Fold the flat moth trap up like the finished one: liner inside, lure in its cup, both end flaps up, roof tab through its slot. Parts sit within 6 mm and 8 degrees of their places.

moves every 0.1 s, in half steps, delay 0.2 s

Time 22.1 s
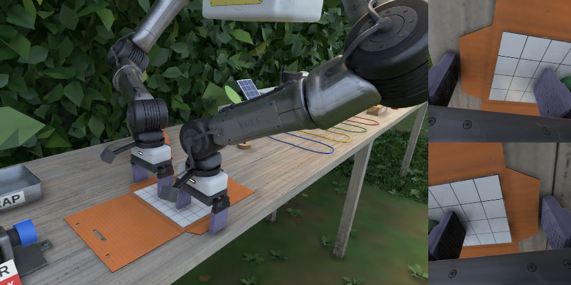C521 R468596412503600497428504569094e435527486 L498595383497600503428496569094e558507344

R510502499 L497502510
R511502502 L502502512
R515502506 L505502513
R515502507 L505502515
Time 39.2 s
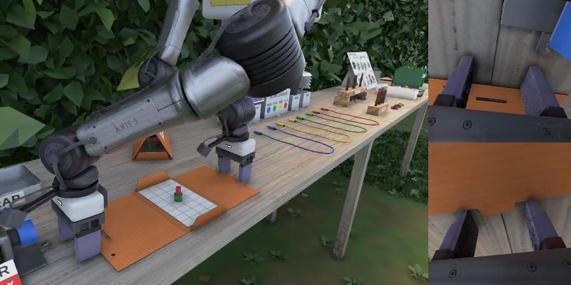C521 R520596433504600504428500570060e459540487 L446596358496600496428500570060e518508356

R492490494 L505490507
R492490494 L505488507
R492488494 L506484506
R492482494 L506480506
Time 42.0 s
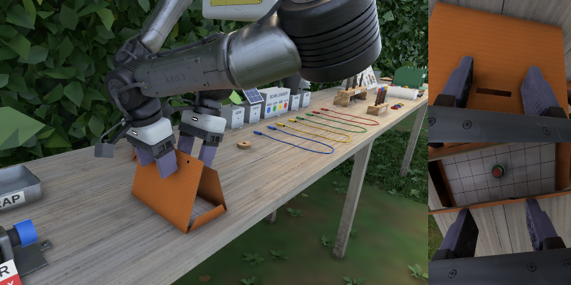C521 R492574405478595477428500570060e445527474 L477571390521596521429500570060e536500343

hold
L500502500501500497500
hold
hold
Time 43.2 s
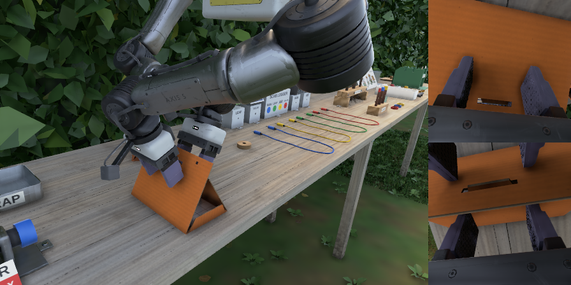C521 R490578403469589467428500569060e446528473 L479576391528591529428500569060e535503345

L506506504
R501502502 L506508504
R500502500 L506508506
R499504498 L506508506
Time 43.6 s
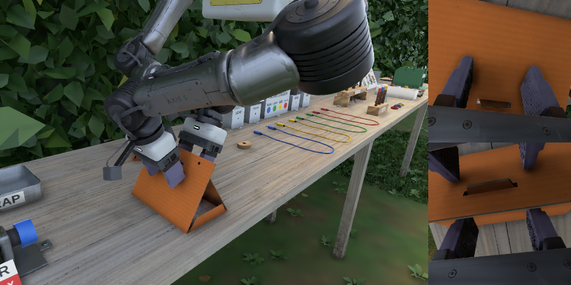C521 R491578403468589467428500569060e446528474 L480577392528591529428500569060e536504346

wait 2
R501504502 L504506505
R504504505 L503502501
R507504508
R510502511500500500520 L500502500500500500520
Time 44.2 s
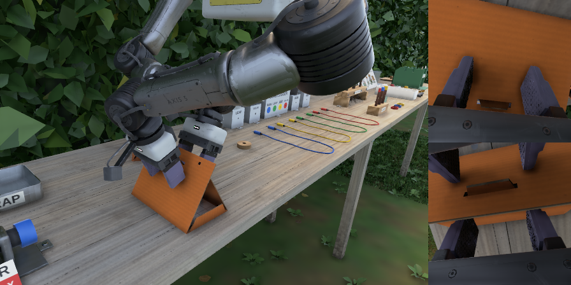C521 R491578403468589467428500569060e446528474 L480577392528591529428500569060e536504346

R512496511501500497500 L494500494498500501500
R513494512503498497500 L488498489497500503500e492490496
R514492516507498495500 L481494481496500506500
R520490521508500493500e501502502 L476492474494500506500
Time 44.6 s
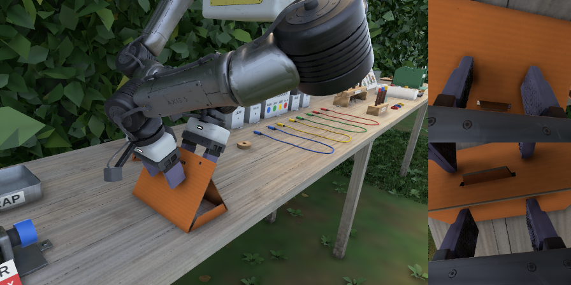C521 R493579405469589468428500569060e447529475 L480577392528591529428500569060e535504346

R529484528509500490500e501504504 L472486467490500508500
R537476538512500487500e505506507 L463478460487500511500
R544468546519500483500e509508507 L453468451484500516500
R547464549522500479500e512510509 L450464448483500517500
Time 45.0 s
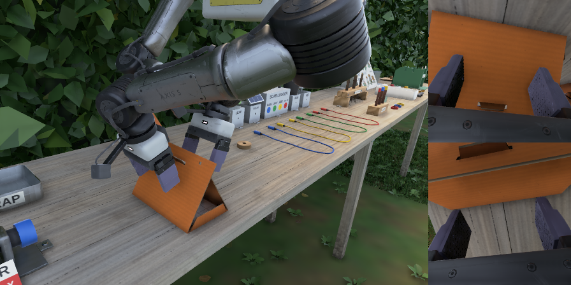C521 R497576410474592472428500569080e447530475 L475575387524594524428500569080e533501345

R545466544519500481500 L456464452484500516500
R533472535516500486500 L464470464488500513500
R520484521510500492500 L481484481
R506494506503500497500 L494494494
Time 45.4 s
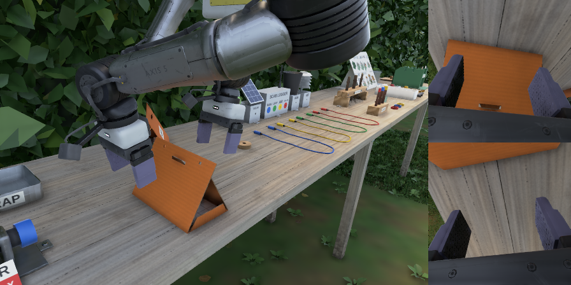C521 R507569420487598485428500569080e449532477 L465568376513598513428500569080e531496342

hold
hold
L500500500498500501500
hold
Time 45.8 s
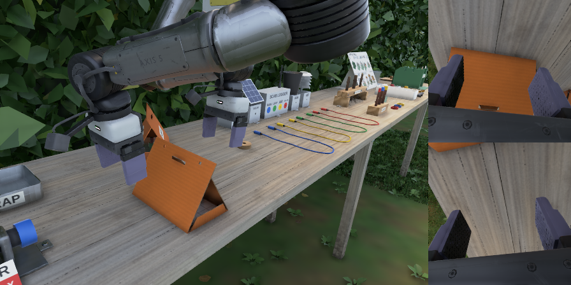C521 R509567423491599490427500569080e450532478 L463566374510599510428500569080e531494342

L500500500500500500500
hold
hold
hold
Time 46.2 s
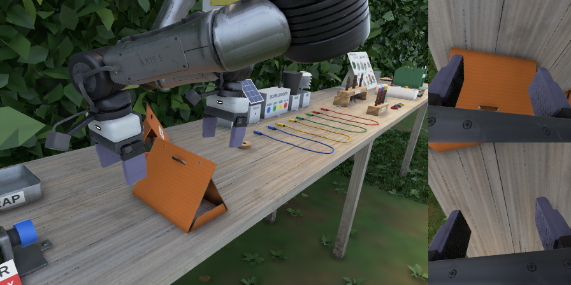C521 R509567423491599490428500569080e450532478 L463566374510599510428500569080e531494342

hold
hold
hold
hold
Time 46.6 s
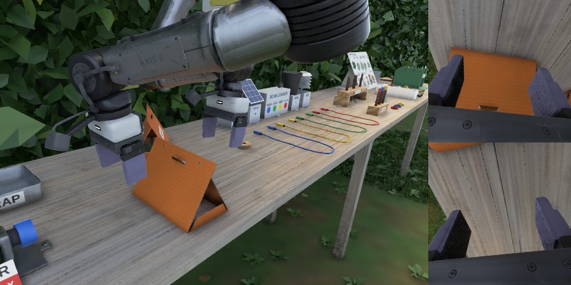C521 R509567422491599490428500569080e450532478 L463566374510599510428500569080e531494342

hold
hold
hold
hold
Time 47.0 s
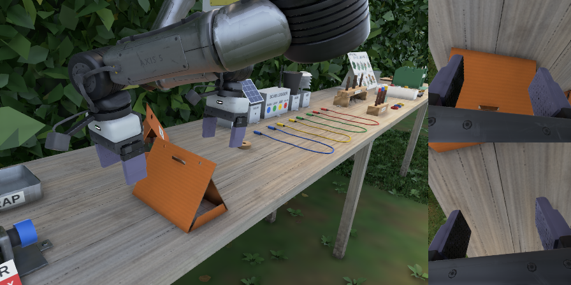C521 R509567422491599490428500569080e450532478 L463566374510599510428500569080e531494342

done
